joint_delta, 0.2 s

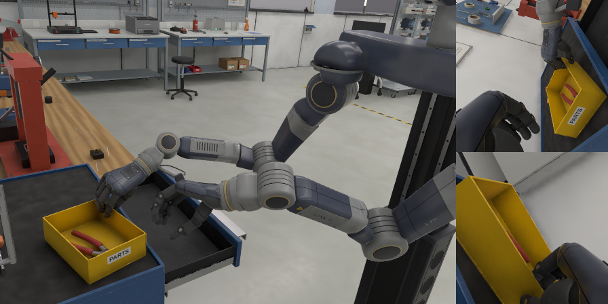R joints 71 35 -48 72 65 -48 -70, 576 -464 153, 45 -18 -88, 84 43 34, 0, tips 16 39 124, 22 52 126, 3 51 124, -13 49 122, -27 50 109. L joints -62 39 38 84 6 -56 -71, 542 -180 274, 64 -15 -76, -15 94 -31, 24, tips 15 -27 124, 21 -66 125, 4 -66 125, -12 -67 122, -27 -69 109. Torso joints 737. Camera 837 382 729, -55 -73 -41, -82 57 8

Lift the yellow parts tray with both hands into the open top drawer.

R499498501497509502491500t504535482i497481490m501494497r502493496l501499500 L533507464445541515401501t500500500i500500500m500500500l500499500
